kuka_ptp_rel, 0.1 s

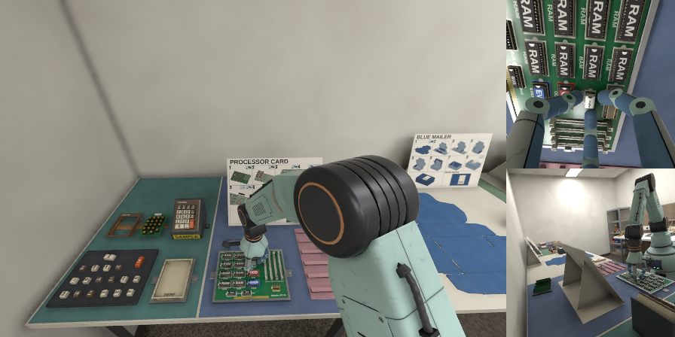R joints -23 31 103 -6 38 52, 436 192 29, -1 0 -100, 90 -43 -1, 23, tips 0 -20 147, 17 9 146, -16 10 147. Torso joints 246. Base. Camera 63 207 690, 83 -3 -56, -4 -100 0

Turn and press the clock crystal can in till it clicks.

PTP_REL {A1 -0.02, A2 -0.38, A3 -0.04, A4 0.05, A5 0.42, A6 -0.04}
GRIP(23.5)
